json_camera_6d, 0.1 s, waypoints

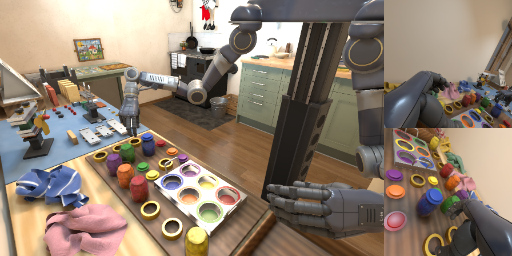R -250 7 888, 0 89 45, 0 45 -89, 65, tips 15 7 125, 24 87 125, 6 87 125, -10 40 62, -21 39 56. L 186 117 390, -58 1 81, 81 3 58, 76, tips 15 -1 124, 21 -92 126, 4 -92 125, -12 -93 122, -27 -94 107. Base. Camera 524, 0 -88 -47
{"right": {"position": [-0.250, 0.007, 0.888], "rotation": [1.000, -0.004, -0.002, 0.000, 0.450, -0.893], "gripper": 0.065, "thumb": [0.015, 0.007, 0.125], "index": [0.024, 0.087, 0.125], "middle": [0.006, 0.087, 0.125], "ring": [-0.010, 0.040, 0.062], "little": [-0.021, 0.039, 0.056]}, "left": {"position": [0.186, 0.117, 0.390], "rotation": [0.023, -0.999, 0.026, 0.811, 0.034, 0.584], "gripper": 0.076, "thumb": [0.015, -0.001, 0.124], "index": [0.021, -0.092, 0.126], "middle": [0.004, -0.092, 0.125], "ring": [-0.012, -0.093, 0.122], "little": [-0.027, -0.094, 0.107]}, "base": [0.000, 0.000, 0.000]}

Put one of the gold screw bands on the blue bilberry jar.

{"right": {"position": [-0.266, 0.038, 0.924], "rotation": [0.991, -0.067, 0.113, 0.131, 0.449, -0.884], "gripper": 0.068, "thumb": [0.015, 0.005, 0.124], "index": [0.024, 0.088, 0.125], "middle": [0.006, 0.089, 0.125], "ring": [-0.010, 0.040, 0.066], "little": [-0.022, 0.039, 0.059]}, "left": {"position": [0.187, 0.117, 0.389], "rotation": [0.022, -0.999, 0.028, 0.814, 0.034, 0.581], "gripper": 0.076, "thumb": [0.015, -0.002, 0.125], "index": [0.021, -0.093, 0.126], "middle": [0.004, -0.093, 0.125], "ring": [-0.012, -0.093, 0.122], "little": [-0.027, -0.094, 0.107]}, "base": [0.000, 0.000, 0.000]}
